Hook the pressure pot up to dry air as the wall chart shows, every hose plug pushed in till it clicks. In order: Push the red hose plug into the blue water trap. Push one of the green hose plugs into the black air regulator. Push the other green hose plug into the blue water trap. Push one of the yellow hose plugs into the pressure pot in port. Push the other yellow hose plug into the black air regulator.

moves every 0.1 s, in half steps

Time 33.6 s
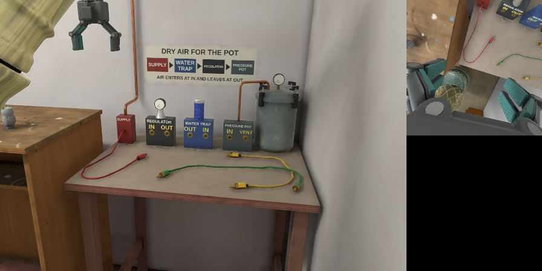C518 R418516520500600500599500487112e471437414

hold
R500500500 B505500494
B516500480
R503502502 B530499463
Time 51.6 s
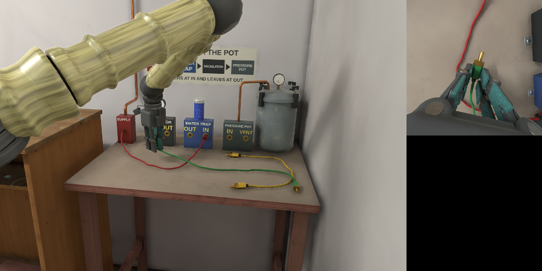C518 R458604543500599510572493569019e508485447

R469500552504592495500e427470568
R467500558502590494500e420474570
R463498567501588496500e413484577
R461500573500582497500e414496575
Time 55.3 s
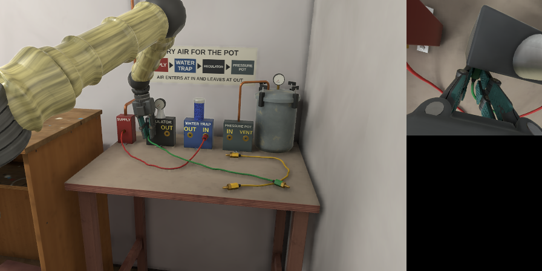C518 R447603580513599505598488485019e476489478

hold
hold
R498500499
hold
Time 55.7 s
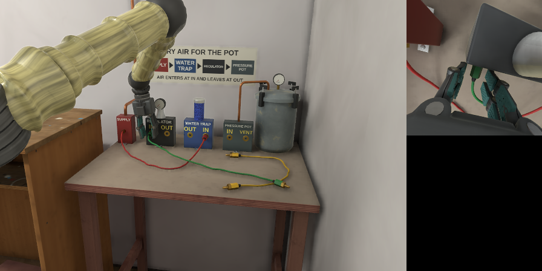C518 R447603579513599505598488485042e477489478

hold
hold
R500480490
R503460480
R520446463e529460462
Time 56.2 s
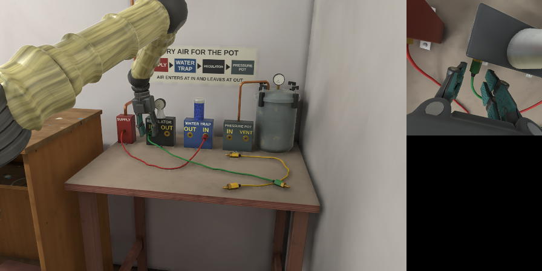C518 R447601578513599505598488485042e478485475

R544448448500504500500e544460448
R570464443500518500500e551466441
R585482439499530502500e551476441
R593494439498538503500e550482443
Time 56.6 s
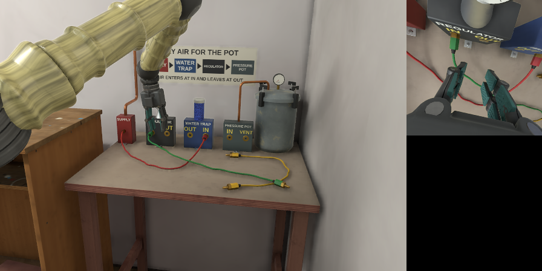C518 R461591565513599504596489473042e489477463

R595498443500544503500e549486444
R595500443500550503500e546488445
R596500442500552503500e541488446
R593502442500556503500e538488446
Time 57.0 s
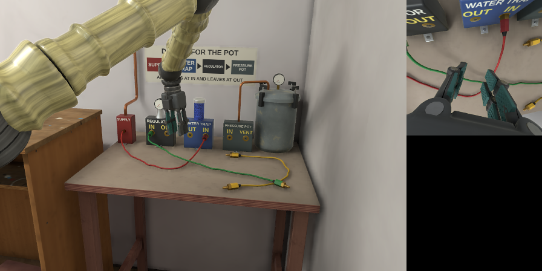C518 R482591552511599501580491440042e499475450

R593500442503560502500e536488445
R592500444503560502500e533490445
R592498444502560501500e531494448
R595500443502560501500e529494447
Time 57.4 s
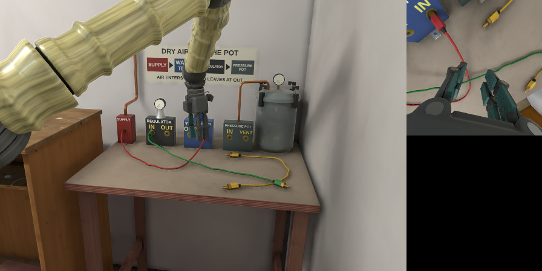C518 R503591540509600498544495411042e507473438

R595500443502560501500e528494449
R593500442503558500500e526494449
R592498444503556500500e523494450
R593500442503554500500e523498452
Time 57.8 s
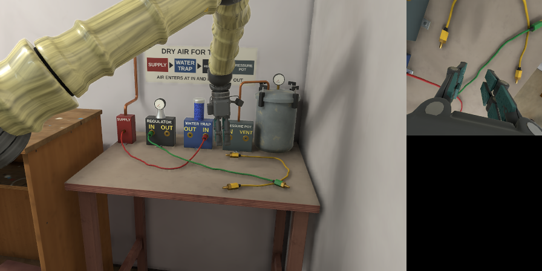C518 R525592527507600497501497400042e514472426

R593498445503550500500e522500454
R593500445501544498500e521504456
R592502444501538498500e521506456
R588510446501528498500e523514460
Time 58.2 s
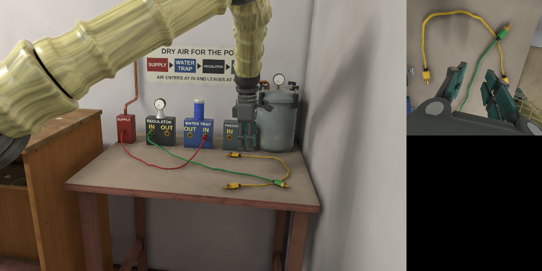C518 R546592514506600497466499406042e519473415

R580522450501518498500e524522468
R558538466501510498500e519526484
R530548483e513526502
R510540493e507520510
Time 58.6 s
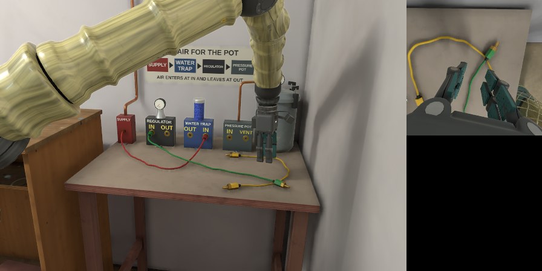C518 R559600506506600497458500409042e523478411

R501524498e503510510
R497512500e502506507
R497506500
hold
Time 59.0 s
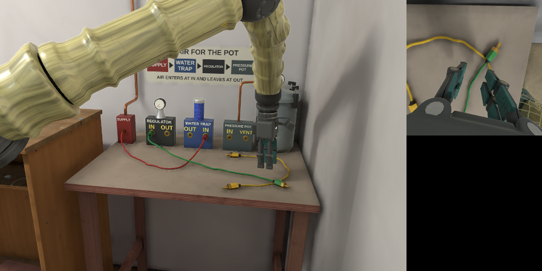C518 R559604506506600497458500409042e524480412

hold
hold
hold
hold
R510502483500510500500
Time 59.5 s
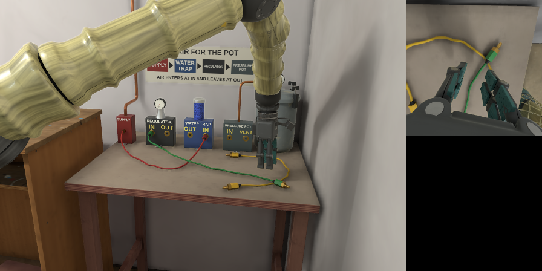C518 R560604506506600497457500410042e524480412

R521502466500520500500
R526504455500526500500
R528504453498528499500e508500473
R520502467500520500500e507502478
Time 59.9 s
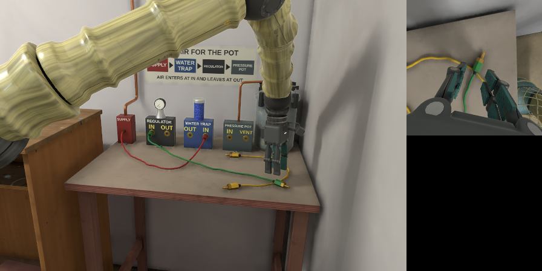C518 R566605496506600496440500420042e525479407

R510502480500508500500e504500488
R504500491
R501498496
R500498497
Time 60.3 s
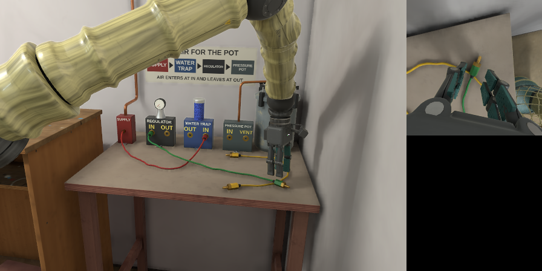C518 R567605494506600496439500421042e526479405

hold
hold
hold
R511510488500508500496
R522524477500514500500
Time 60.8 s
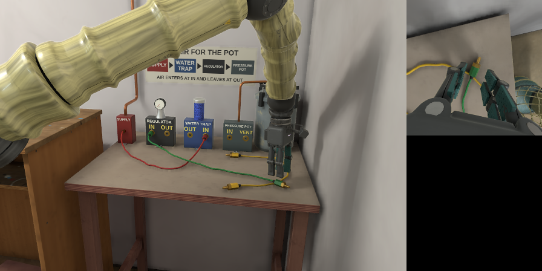C518 R568606493506600496437500422038e526480405

R522538477500512500500
R516542485500508500500e510526503
R506532495e508522503
R498516499
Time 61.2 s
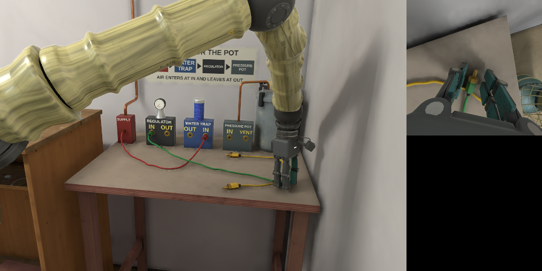C518 R572615490505600495432500426038e528484405

R490504507
R481500516
R477498520
R477498520
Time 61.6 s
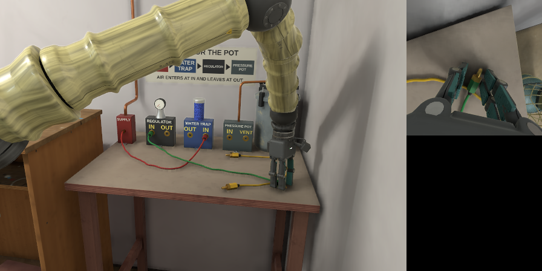C518 R569616492505600495432500426038e527484408

R477500520
R480502517
R487500510e501502506
hold
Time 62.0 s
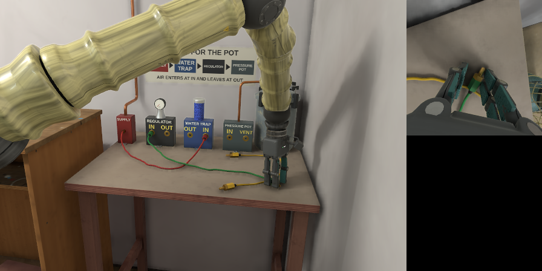C518 R565616496505600495432500426038e526483411

hold
R498500499500500500462
hold
hold
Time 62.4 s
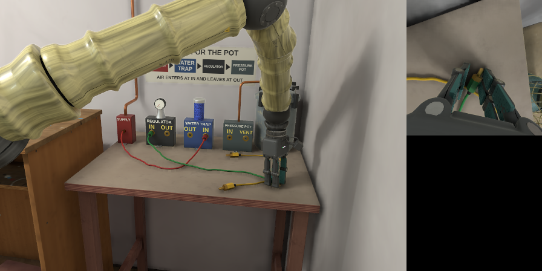C518 R565616496505600495432500426021e526483411

hold
hold
hold
R496480505
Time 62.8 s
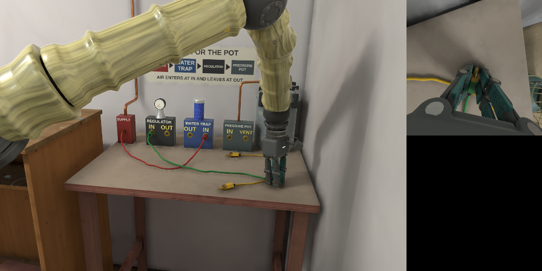C518 R565616496505600495432500426019e526483411

R492462511500496500500
R476462532500480500500
R461474553500464500500e492498521
R453486567500454500500e492506531
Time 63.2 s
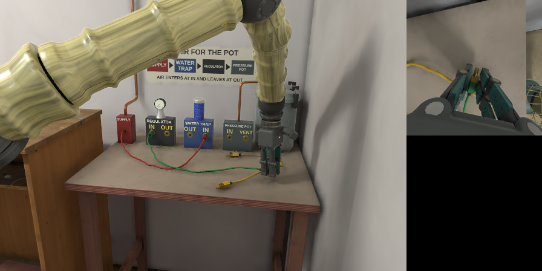C518 R560609503506600496444500417019e524481413

R451496568500448500500e492512537
R450504567500450500500e492516541
R452510564500458500500e490518543
R465522546502474501500
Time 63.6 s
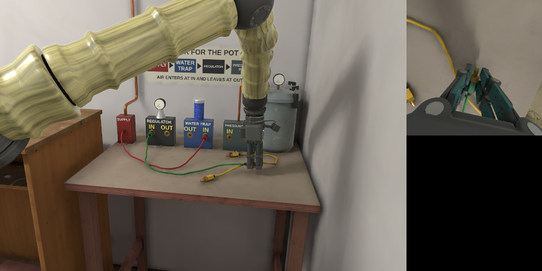C518 R550610518507600498477499403019e522484423

R482532524
R495526506
R499516502501500498517
hold
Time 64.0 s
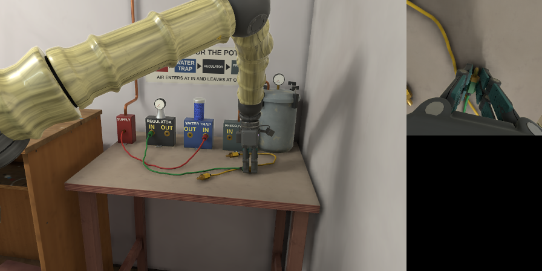C518 R548616521507600499482500402021e521487427

hold
R498498499
hold
hold
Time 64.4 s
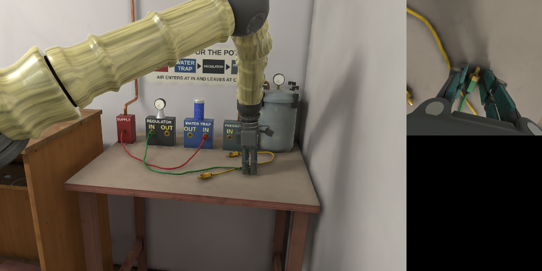C518 R547616521507600499482500402036e521487427

hold
hold
hold
hold
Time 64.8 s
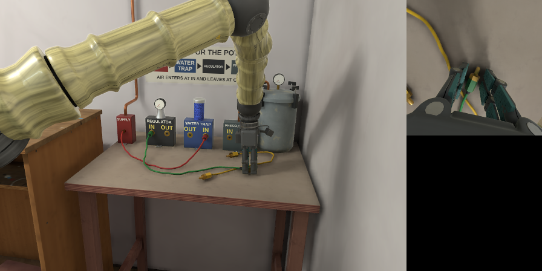C518 R547616521507600499482500402036e521487427

hold
hold
hold
hold
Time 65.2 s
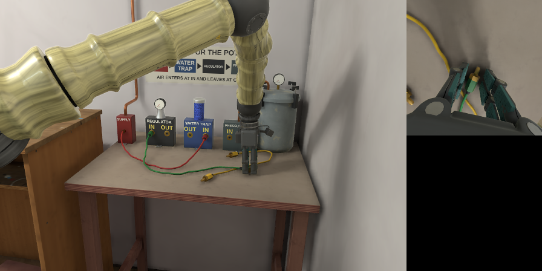C518 R547616521507600499482500402036e521487427

R500498500500500500464
hold
hold
hold
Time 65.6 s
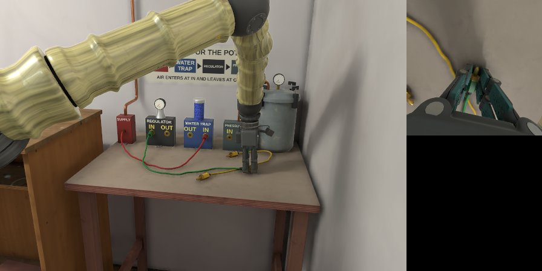C518 R548616521507600499482500402019e521487427

R498498499
R504488491500504500500
R513478480500508500500
R525478464500520500500e511490466
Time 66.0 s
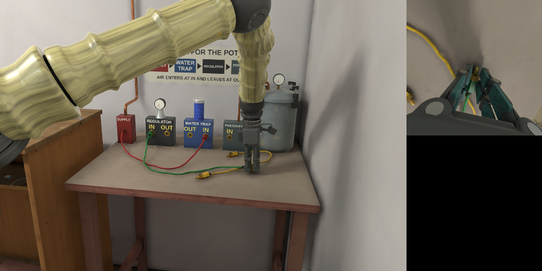C518 R550613518507600499477500403019e521485425

R534490451500530500500
R531506458500524500500
R522518471499514502500
R512516484
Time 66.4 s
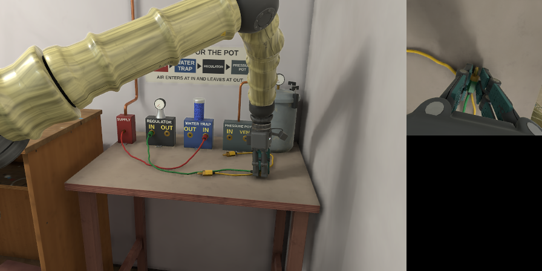C518 R556615510506600497462500408019e524485419

R505510494500502500515
hold
hold
hold
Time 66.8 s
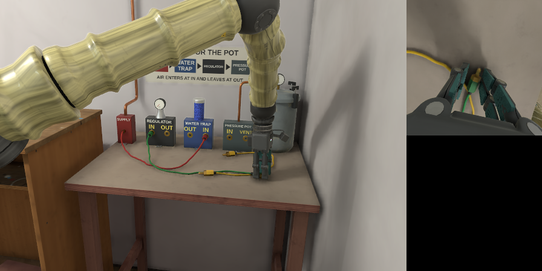C518 R556615509506600498461500408034e524486418

hold
R498504499
hold
R498504499498500499500
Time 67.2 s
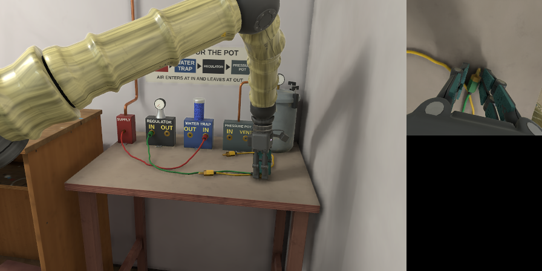C518 R556615509506600498461500408034e524485418

hold
R500504500498500499496
R501504496498506499500
R503504490498510499467
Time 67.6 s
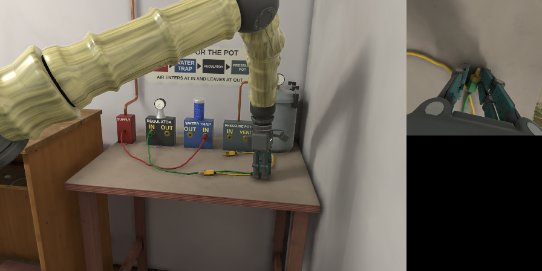C518 R556615509506600498459501409027e524485418

R504504491498508499500
hold
hold
hold
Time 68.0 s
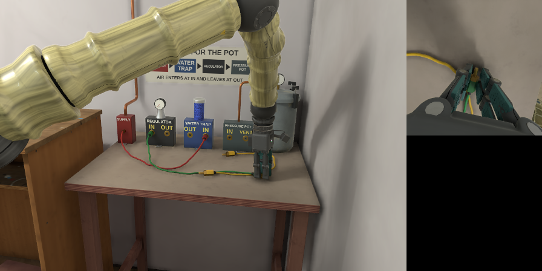C518 R557615508506600497456500410020e524485418

R501492498
R502478497e501492488
R503458500
R502444497
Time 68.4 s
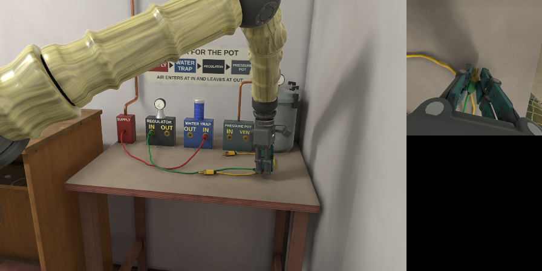C518 R558609507506600497456500410020e524482416

R501446498
R501458498
R503472500e500492487
R500482500
